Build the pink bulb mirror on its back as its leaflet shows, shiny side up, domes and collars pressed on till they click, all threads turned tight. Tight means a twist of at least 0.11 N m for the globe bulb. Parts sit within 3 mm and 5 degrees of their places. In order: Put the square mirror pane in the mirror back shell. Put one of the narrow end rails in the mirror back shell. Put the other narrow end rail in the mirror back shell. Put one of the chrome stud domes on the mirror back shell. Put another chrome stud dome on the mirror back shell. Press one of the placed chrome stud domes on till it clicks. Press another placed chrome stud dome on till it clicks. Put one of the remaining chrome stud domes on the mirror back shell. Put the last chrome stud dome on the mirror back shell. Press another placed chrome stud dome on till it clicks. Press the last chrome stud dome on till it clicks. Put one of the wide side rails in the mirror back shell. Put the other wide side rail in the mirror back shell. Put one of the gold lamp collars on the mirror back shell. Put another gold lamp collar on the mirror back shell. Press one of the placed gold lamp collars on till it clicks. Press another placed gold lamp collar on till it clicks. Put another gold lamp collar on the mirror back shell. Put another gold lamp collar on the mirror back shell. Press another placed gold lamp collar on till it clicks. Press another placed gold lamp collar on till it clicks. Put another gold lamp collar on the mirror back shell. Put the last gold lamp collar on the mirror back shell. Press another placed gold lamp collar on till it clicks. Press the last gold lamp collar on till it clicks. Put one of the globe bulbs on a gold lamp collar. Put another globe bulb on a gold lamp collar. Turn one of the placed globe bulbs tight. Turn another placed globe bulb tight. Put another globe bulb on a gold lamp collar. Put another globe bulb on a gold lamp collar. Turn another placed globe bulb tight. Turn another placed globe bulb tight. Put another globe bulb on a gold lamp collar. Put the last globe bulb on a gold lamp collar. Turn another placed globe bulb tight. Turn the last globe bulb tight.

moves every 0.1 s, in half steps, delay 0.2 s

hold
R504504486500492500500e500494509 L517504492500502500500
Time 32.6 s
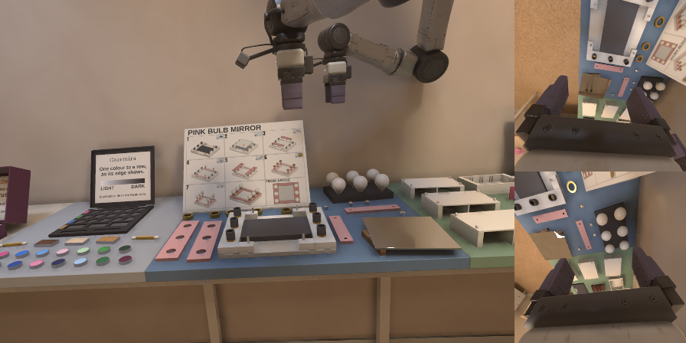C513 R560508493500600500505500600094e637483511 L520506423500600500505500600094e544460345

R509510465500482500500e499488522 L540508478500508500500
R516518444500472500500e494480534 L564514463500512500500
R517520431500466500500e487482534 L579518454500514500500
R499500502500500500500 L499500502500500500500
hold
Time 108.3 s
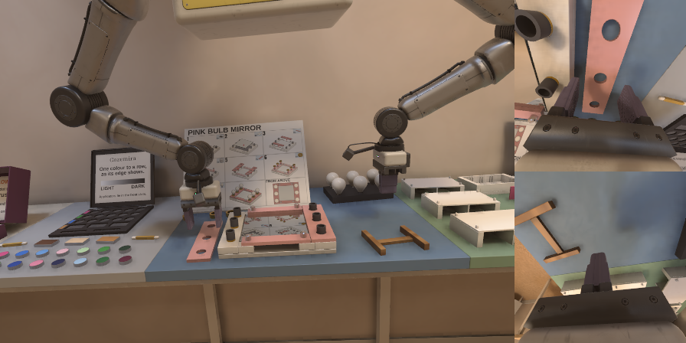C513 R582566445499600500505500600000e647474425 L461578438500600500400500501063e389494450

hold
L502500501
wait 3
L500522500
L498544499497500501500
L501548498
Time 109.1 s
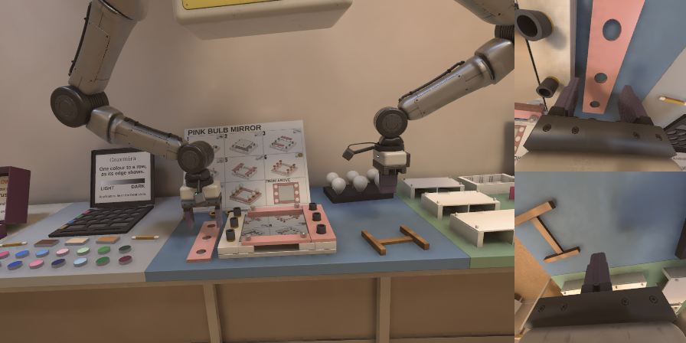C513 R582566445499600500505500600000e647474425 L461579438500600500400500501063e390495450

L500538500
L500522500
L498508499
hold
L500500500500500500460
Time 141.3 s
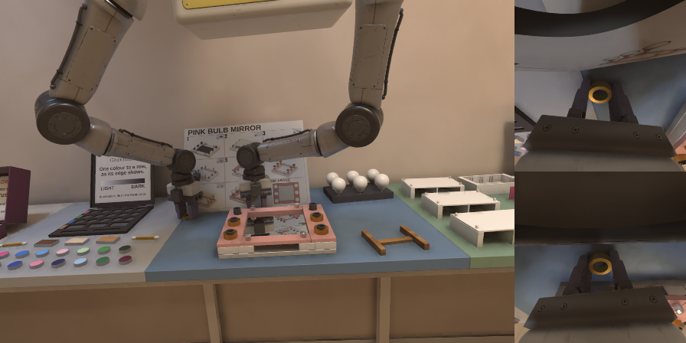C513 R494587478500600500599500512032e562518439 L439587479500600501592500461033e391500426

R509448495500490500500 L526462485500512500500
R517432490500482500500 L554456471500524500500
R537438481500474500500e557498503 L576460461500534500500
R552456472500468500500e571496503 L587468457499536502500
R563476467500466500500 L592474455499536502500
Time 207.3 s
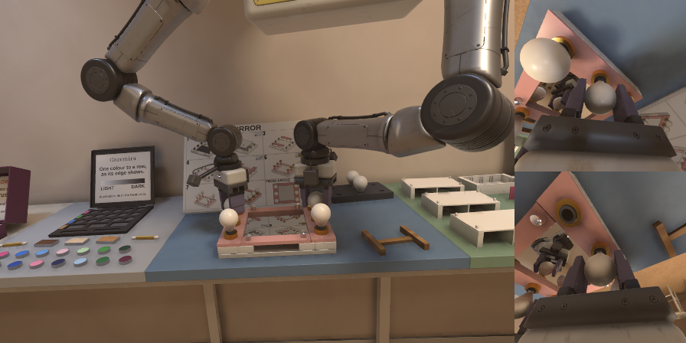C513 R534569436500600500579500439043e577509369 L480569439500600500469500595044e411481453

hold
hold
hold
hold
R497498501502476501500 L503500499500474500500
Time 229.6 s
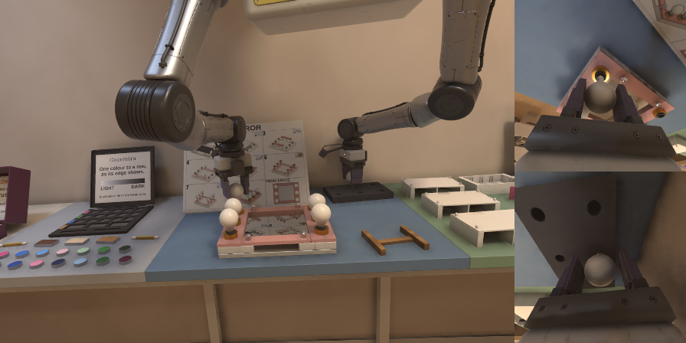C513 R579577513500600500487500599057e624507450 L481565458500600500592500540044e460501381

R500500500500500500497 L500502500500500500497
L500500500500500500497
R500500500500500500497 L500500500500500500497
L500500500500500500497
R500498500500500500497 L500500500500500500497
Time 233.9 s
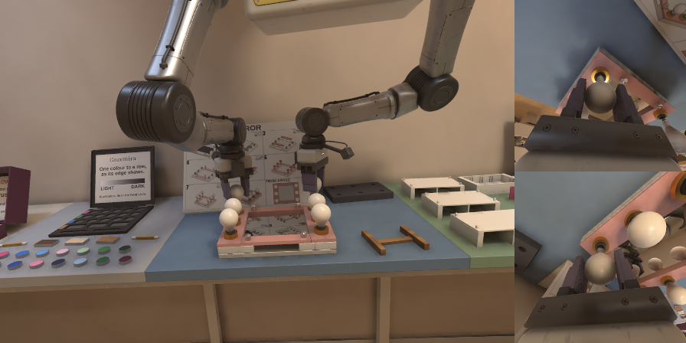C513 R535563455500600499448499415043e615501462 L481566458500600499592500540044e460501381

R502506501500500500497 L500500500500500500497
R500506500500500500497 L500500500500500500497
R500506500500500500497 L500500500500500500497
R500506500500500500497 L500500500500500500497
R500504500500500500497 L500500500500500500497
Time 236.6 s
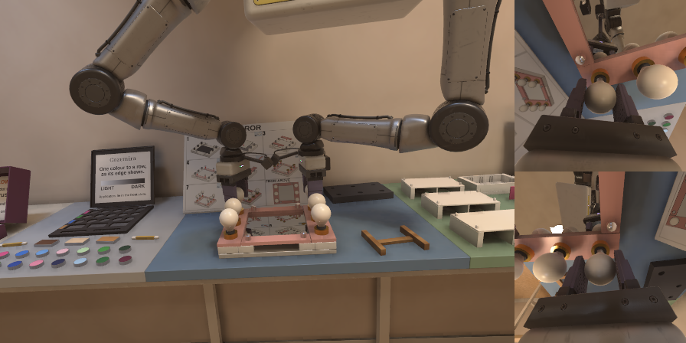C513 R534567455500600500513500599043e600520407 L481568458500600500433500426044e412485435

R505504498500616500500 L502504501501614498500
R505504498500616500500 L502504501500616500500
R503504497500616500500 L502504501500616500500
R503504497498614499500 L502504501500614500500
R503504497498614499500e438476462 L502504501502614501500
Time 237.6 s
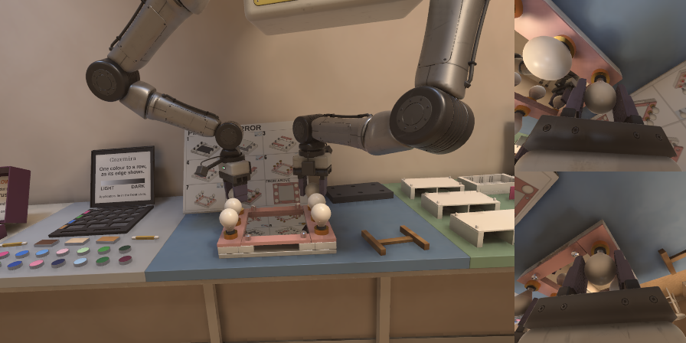C513 R535568455500600500580500440043e575514384 L481568458500600500468500595044e411479459

hold
L500500500
hold
R499500502500492500500 L500500500500492500500
R500500500500454500500 L500500500500454500500
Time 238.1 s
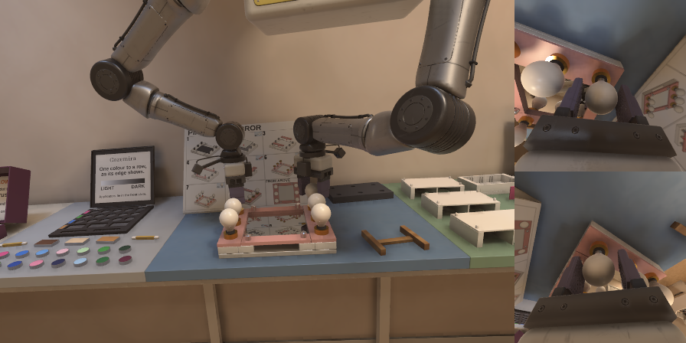C513 R535568455500600500566500425053e575514384 L481568458500600500488500599054e412479460

R500500500500412500500 L500500500500412500500
R501500503500390500500e577524554 L501500498500392500500
R499500502500386500500 L501500498500388500500
R500500500498388499500 L500500500500386500500
R500500500497388501500 L500502500500386500500
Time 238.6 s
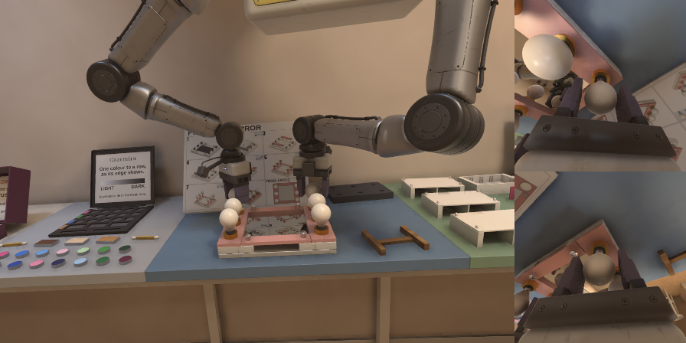C513 R535568455500600500598500480053e589519394 L481568458500600500431500573054e411481453

R500500500499386502500 L500500500500386500500
R502500501499386502500 L499500502500386500500
R500500500500388500500e553498578 L500500500500388500500
R499500502500388500500 L500502500500388500500
R500500500498388499500 L500500500500386500500
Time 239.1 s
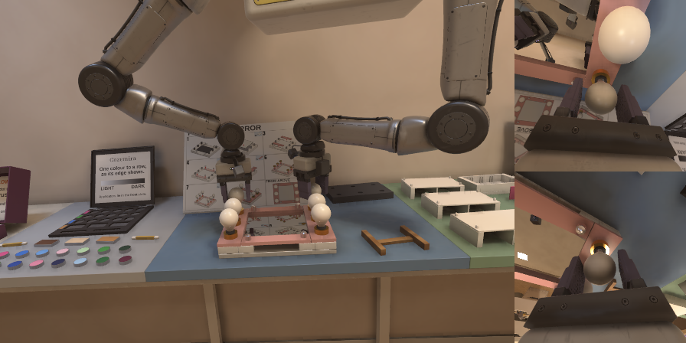C513 R535568455500600500567500574053e605520412 L481568458500600500403500477054e411483442

R500500500497388501500 L500500500500386500500e511516439
R500500500499386502500 L500500500500388500500
R500500500500386500500 L501502498500388500500
R500500500500388500500 L500500500500386500500
R499500502498388499500 L500500500500386500500
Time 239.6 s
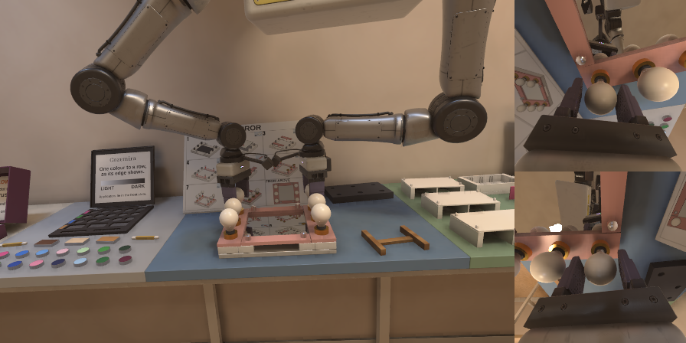C513 R535568455500600500469500595053e613515433 L481568458501600500471500404054e414487427

R500500500497388501500 L500500500500388500500e542524416
R500500500499388502500 L500500500500388500500
R498500499500388500500 L500500500500388500500
R497498501500386500497 L500500500500388500497
R499498502498386499500 L498500499499388502497
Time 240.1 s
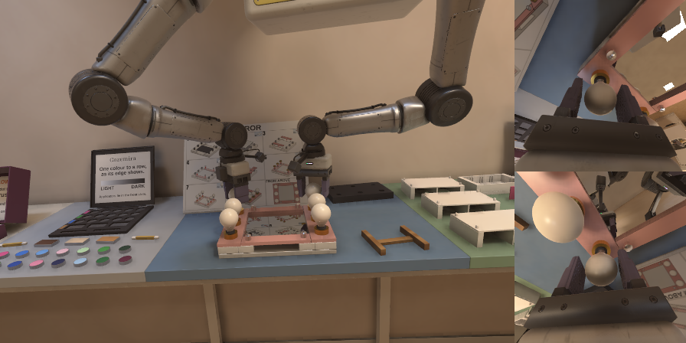C513 R535568455500600500403500522053e615507453 L481568458501600500568499427054e425494405

R500500500497388501500 L500500500499386502500
R500500500499388502500 L502500501500388500500
R500500500500394500497 L500502500500396500497
R500500500500434500500 L500502500500434500497
R500500500500476500497 L500500500500476500497
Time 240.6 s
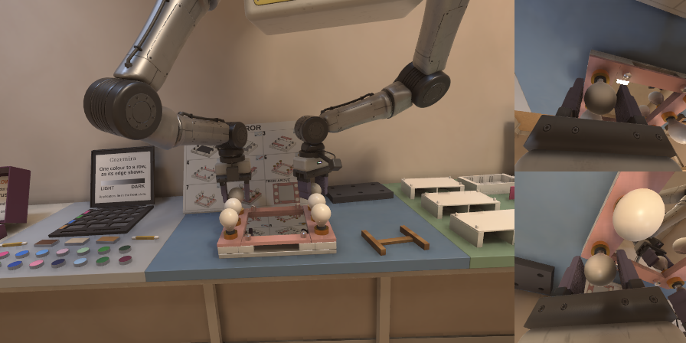C513 R535568455500600500431500427048e610495471 L481568458501600500598499521049e450500385

L498500499501498503497
R500500500500500500497 L500500500501500503497
L500500500500500500497
R500500500500500500497
L500500500500502500497
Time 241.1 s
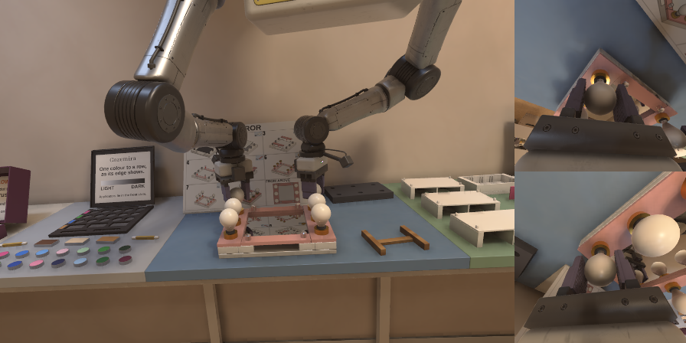C513 R535568455500600500447500415044e609493473 L481568458500600500591500541044e454500384

R500500500498500499497 L500500500500502500497
R500500500498500499497 L500500500500500500497
R500500500500500500497 L500500500500500500497
R500500500499500502497 L500500500500500500497
R500500500499500502497 L500500500500500500497
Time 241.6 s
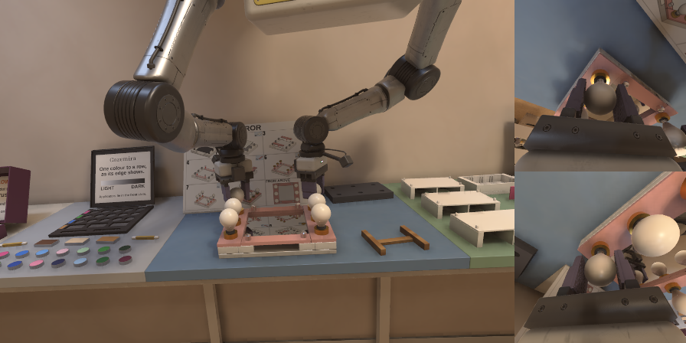C513 R535568455501600500447500415043e609493473 L481568458500600500592500540044e454500384

L500500500500500500497
R500500500500508500500 L500500500500508500497
R500500500500548500497 L500500500500546500497
R500500500500588500497 L500500500500588500497
R499500502500608500500 L500500500500610500497
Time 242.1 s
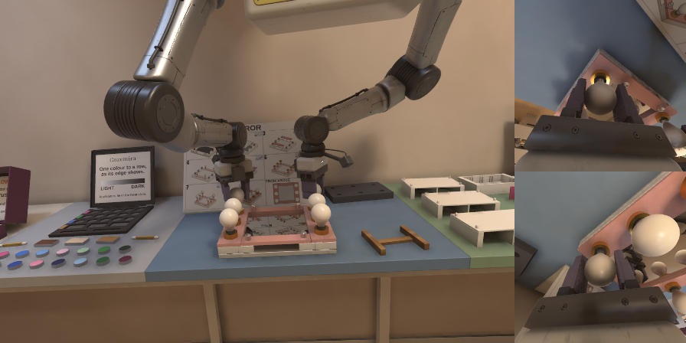C513 R535568455500600500443500418043e610495471 L481568458500600500594500535044e450500386

R499500502500612500500 L502500501500614500497
R499500502500614500500 L502500501500612500497
R501500503500614500500e512546422 L502500501500612500500
R501500503500614500500 L502500501500612500500
R501500503502614501500 L502500501500614500500
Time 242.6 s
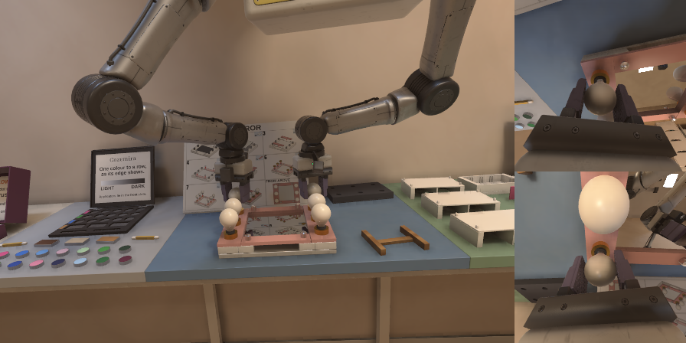C513 R535568455500600499400501504043e615507453 L481569458500600500580500440044e425494406

R502500501503612499500 L502500501500614500500
R504500502500612500500 L502500501500612500497
R504500502500612500500 L502500501500612500497
R504500502500614500500 L502500501501612498497e480482561
R504500500501614498500 L502500501501612498500
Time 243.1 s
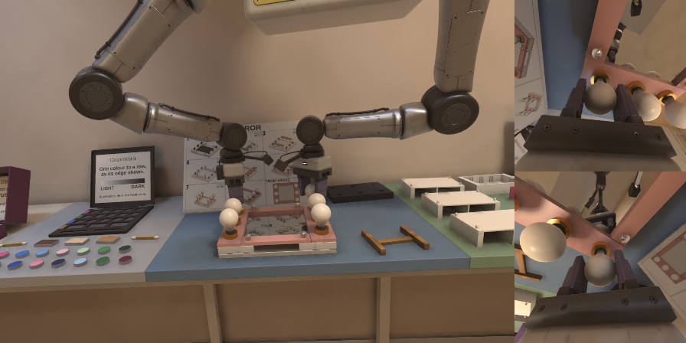C513 R535568455500600499453500588043e613516433 L481569458500600500488500401044e414487429

R504500500501612498500 L502500501502612501500
R504500500500612500500 L502500501502612501500
R504500500500612500500 L502500501501614498500
R503500497500612500500 L502500501501614498500
R503500497498612499500 L502500501501612498500
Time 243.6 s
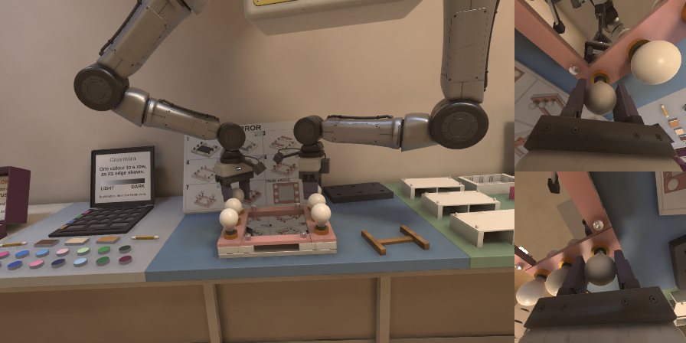C513 R535569455500600500553500585043e604520412 L481569458500600500409500460044e411484443

R503500497498614499500 L502500501500612500500
R503500497500614500500 L502500501500612500497
R503500497500612500500e440486438 L502500501501614498497
R502500496500612500500 L503500499501614498500
R501500498500614500500 L503500499500614500500
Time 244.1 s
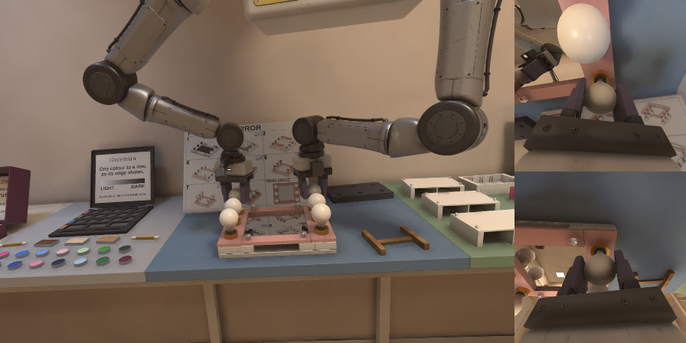C513 R535569455501600500600499497043e588519394 L481569458500600500419500558044e411480455

R501500498500606500510 L503500499500606500510
R501500498500566500500 L503500499500566500500
R501500498500524500500 L503500499500524500500
hold
hold
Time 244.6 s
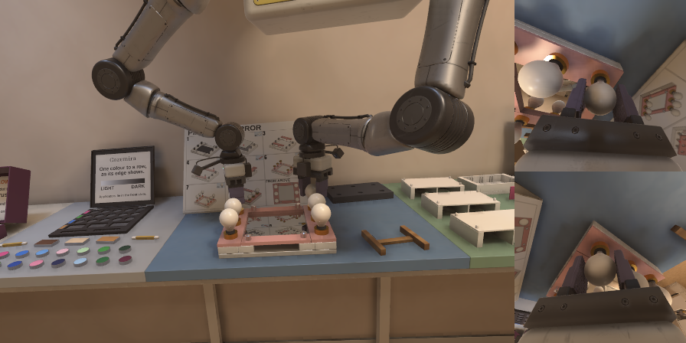C513 R535569455500600499566499425045e574514384 L481569458500600500487500599044e412479461

hold
R497498501502492501500e513506506 L499500502500492500500
R499500502502454501500 L500500500500454500500
R500500500500412500500 L502500501500412500500
R499500502500390500500 L502500501500390500500
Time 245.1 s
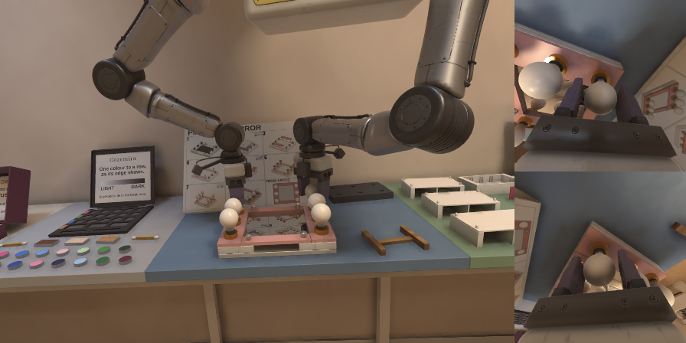C513 R535569455500600500570500429053e578515386 L481569458500600500482500598054e412479460

R500500500500386500500 L500500500500388500500
R500500500499386502500e573516567 L498500499500388500500
R500500500497388501500 L500500500500386500500
R502500501498388499500 L502500501500386500500
R500500500500386500500 L500500500500386500500
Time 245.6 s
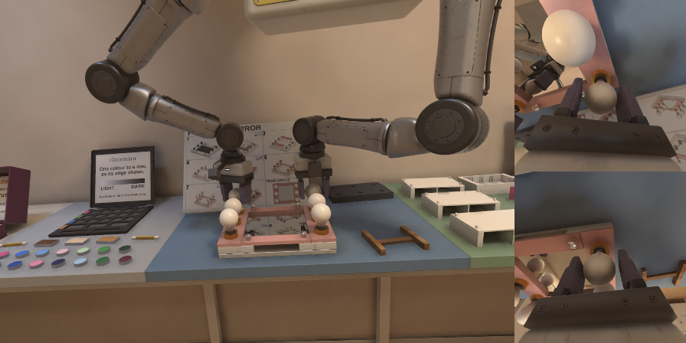C513 R535569455500600500598500521053e596520401 L481569458500600500408500539054e411481451

R500500500499386502500 L498500499500388500500
R499500502499388502500 L500500500500388500500
R499500502500388500500 L500500500500386500500
R500500500500388500500 L500500500500386500500e508516442
R500500500498388499500 L500500500500388500500
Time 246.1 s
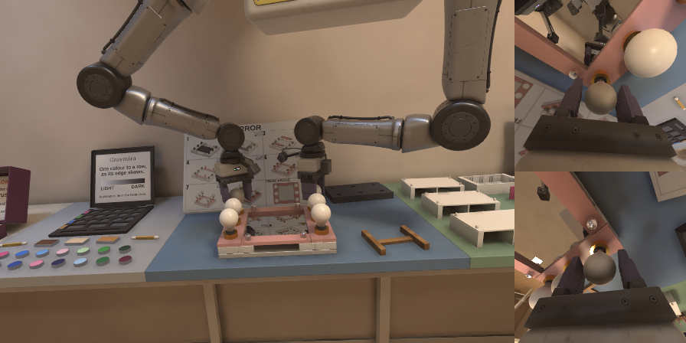C513 R535569455500600500531500595053e609519420 L481569458500600500420500440054e411484440

R500500500498388499500 L500500500500388500500
R500500500497388501500 L500500500500388500500
R500500500499386502500 L500500500500386500500
R500498500499386502500 L500500500500386500500e536524419
R498498499500388500500 L500500500500388500500
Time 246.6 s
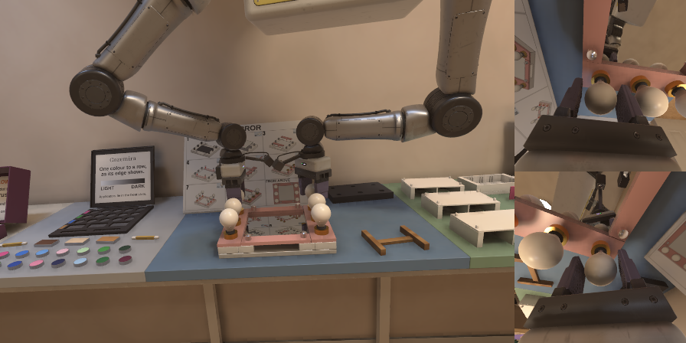C513 R535569455500600500434501575053e615513441 L481569458501600500512500401054e415489423

R498500499500388500500 L501500498500388500500
R499500502500388500497 L500500500500388500497
R501500503498388499500 L500502500500388500500
R500498500498388499500 L500502500499388502500
R498498499500386500497 L500500500499388502500
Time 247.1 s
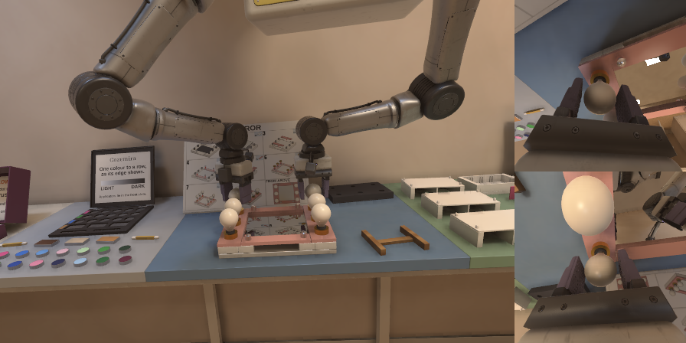C513 R535569455500600500402500481053e614503461 L481569458501600500592499460054e430495400

R500500500499394502500 L500500500500394500497
R502500501498434499497 L500500500500434500500
R500500500498476499500 L500500500500476500497
R497500501500496500497
L500500500500500500497
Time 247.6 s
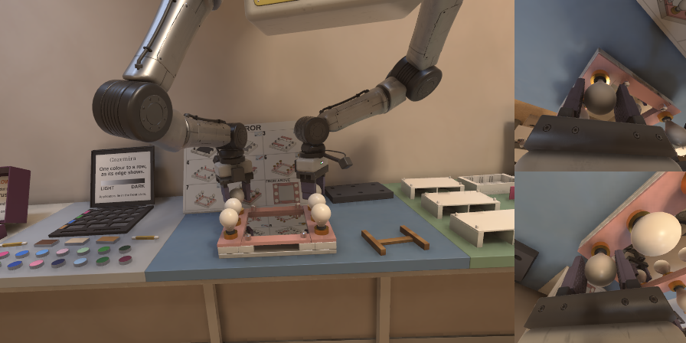C513 R535569455501600500447500415045e609494473 L481569458500600500592500540045e449500386

R500500500500510500497 L500500500500508500500
R500500500500548500497 L500500500502548501497
R499500502500588500497 L500500500502590501497
R499500502500608500497 L500500500500610500497
R499500502500614500497 L502500501500612500497
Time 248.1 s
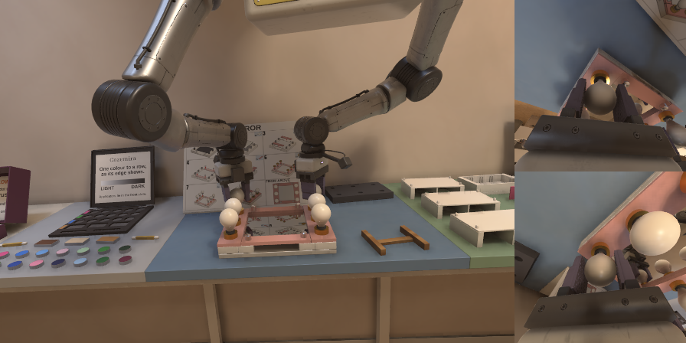C513 R535569455501600500430500429043e612498468 L481569458500600500598499518044e440498392

R499500502502614501497 L502500501499614502497
R501500503502614501500 L502500501499614502497
R501500503500612500497 L502500501500612500500
R501500503500612500500 L502500501500612500497
R504500502500614500497 L502500501500612500497
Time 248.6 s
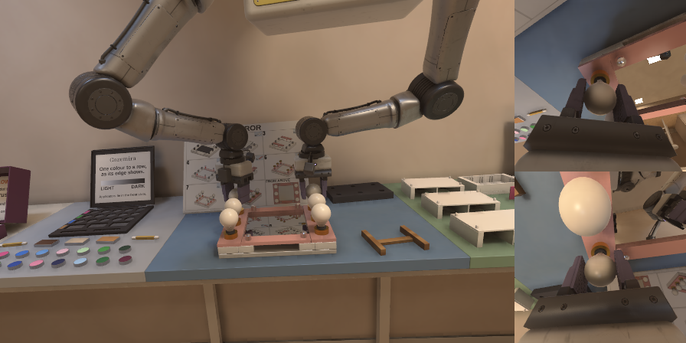C513 R535569455500600500403500525043e615509450 L481569458500600500566500424044e419491415

R504500502500614500500 L502500501502612501497
R504500502500612500500 L502500501502614501497
R504500502501612498500 L502500501500614500500
R504500500501614498500 L502500501501612498500
R504500500501614498500 L502500501501612498500e492484547
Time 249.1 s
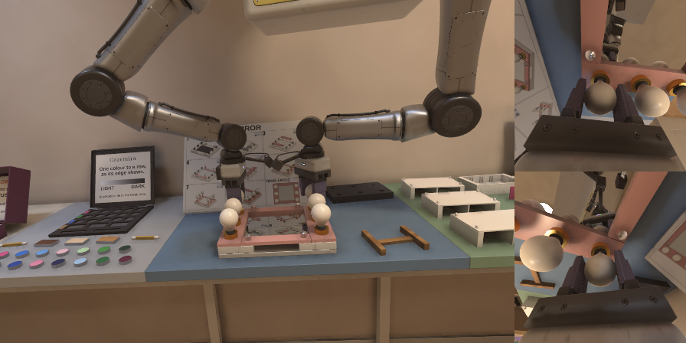C513 R534569455500600499472500596043e612517429 L481569458500600500468500405044e412486435

R504500500500612500500 L502500501500612500500
R504500500500612500500 L502500501502614501497
R503500497500614500500 L502500501502614501497
R503500497498614499500 L502500501500612500497
R503500497498612499500 L503500499500612500500
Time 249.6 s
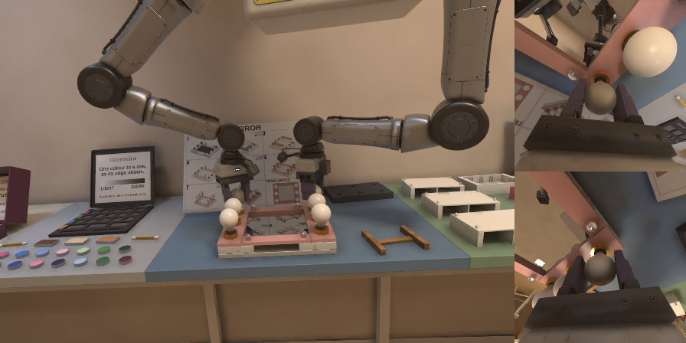C513 R535569455500600500569500572043e602520409 L481569458500600500402500480044e411482448

R503500497500612500500 L503500499500614500497
R503500497500612500497 L503500499500614500497
R501500498500612500497 L503500499500612500497
R501500498500614500497 L503500499500612500497
R501500498502606501510e431476452 L503500499500606500510
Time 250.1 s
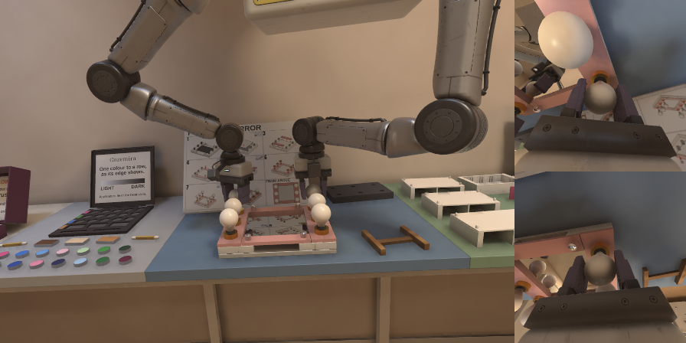C513 R535569455501600499597499477043e585518391 L481569458500600500433500574044e412480458

R501500498500566500500 L503500499500568500500
R501500498500524500500
L503500499501504498500
hold
hold
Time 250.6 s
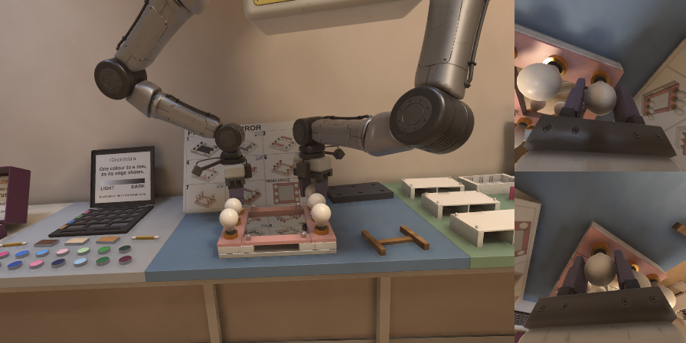C513 R535569455501600499566499425048e575514384 L481569458500600500488500599054e413479463

R497498503502492501500 L499500502500492500500
R497498501500454500500 L500500500500452500500
R500500500500412500500 L500500500500410500500
R501500503499390502500e575526553 L500500500500392500500e494510460
R500500500499386502500 L500500500498388499500
